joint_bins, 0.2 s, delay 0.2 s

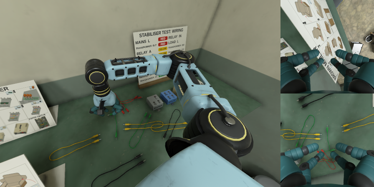R joints 93 52 -87 117 94 -93 15, 421 -163 221, 0 -1 -100, 64 77 0, 33, tips 19 -24 109, 19 24 109, -19 15 131, -19 -16 131. L joints 132 63 -118 98 110 -98 -15, 461 340 328, -1 -1 -100, -67 74 0, 32, tips 19 24 109, 19 -24 109, -19 -17 131, -19 16 131. Torso joints 772. Base. Head -46 44. Camera 114 -48 627, 50 -52 -69, -72 -70 1

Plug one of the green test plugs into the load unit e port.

128 124 128 125 128 127 129 74 128 128 128 128 128 128 128 128 128 128 128 128 127 129 127 125 127 129 125 73 128 128 128 128 128 128 128 128 128 128 128 128 128 120 87 144 128 128
